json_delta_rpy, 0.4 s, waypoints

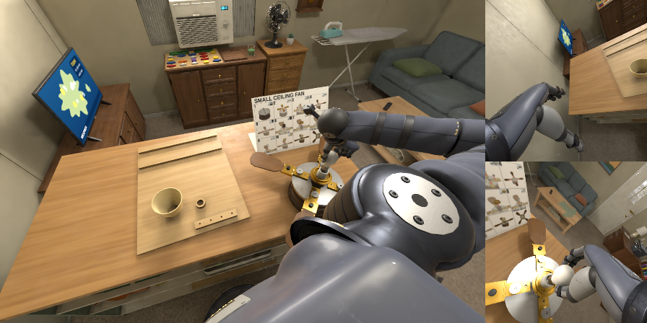R 239 -561 270, 0 0 -100, -21 -98 -1, 39, tips 16 19 125, 23 73 126, 6 73 126, -10 43 56, -22 42 51. L 377 331 485, 0 0 -100, -100 0 0, 96, tips 15 12 123, 21 -106 124, 4 -106 125, -13 -107 122, -28 -104 102. Base. Head -40 50. Camera 106 -49 761, 49 -41 -77, -64 -77 0

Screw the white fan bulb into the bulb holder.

{"right": {"position": {"x": -1.6, "y": -4.1, "z": -2.6}, "rotation": {"roll": 0.0, "pitch": -0.1, "yaw": 1.3}, "grip": 0.26, "thumb": {"thumb_x": 1.3, "thumb_y": 13.7, "thumb_z": -2.1}, "index": {"index_x": -0.6, "index_y": -6.2, "index_z": -1.1}, "middle": {"middle_x": -0.1, "middle_y": -6.2, "middle_z": -1.4}, "ring": {"ring_x": -0.1, "ring_y": -0.2, "ring_z": 0.0}, "little": {"little_x": 0.5, "little_y": -0.4, "little_z": 0.4}}, "left": {"position": {"x": 2.0, "y": 0.0, "z": -0.9}, "rotation": {"roll": 0.0, "pitch": 0.1, "yaw": 0.0}}, "head": {"pan": 0.1, "tilt": 0.0}}
